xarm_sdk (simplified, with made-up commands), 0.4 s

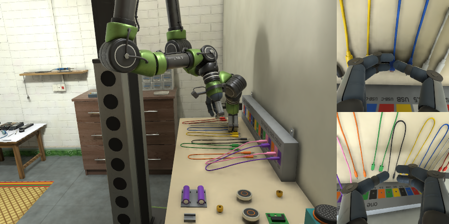R 294 -72 919, 8 21 -97, -37 91 17, 13, tips 0 -16 130, 12 14 130, -12 14 131. L 361 103 799, 0 1 -100, -7 100 1, 2, tips 0 10 124, 12 -7 130, -12 -12 130. Base. Camera 321 -1067 1225, -21 94 -27, 98 20 -5
right.set_servo_cartesian([294.4, -72.0, 918.7, 170.0, 8.7, -159.7])
right.set_gripper_position(87)
right.move_thumb(0.0, -15.7, 129.7)
right.move_index(11.5, 14.2, 130.4)
right.move_middle(-11.5, 14.4, 130.8)
left.set_servo_cartesian([360.6, 103.1, 799.2, 179.5, 0.0, -175.9])
left.set_gripper_position(12)
left.move_thumb(0.0, 9.6, 124.2)
left.move_index(11.5, -6.9, 130.0)
left.move_middle(-11.5, -11.6, 130.1)
base.move(0.0, 0.0, 0.0)

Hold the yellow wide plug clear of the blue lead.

right.set_servo_cartesian([294.9, -71.9, 918.6, 170.0, 8.7, -159.7])
right.set_gripper_position(88)
right.move_thumb(0.0, -16.2, 129.5)
right.move_index(11.5, 14.1, 130.5)
right.move_middle(-11.5, 14.3, 130.9)
left.set_servo_cartesian([360.3, 103.2, 809.1, 179.6, 0.0, -175.9])
left.set_gripper_position(0)
left.move_thumb(0.0, -6.4, 113.1)
left.move_index(11.5, 8.6, 118.8)
left.move_middle(-11.5, 6.3, 119.0)
base.move(0.1, 0.0, 0.0)
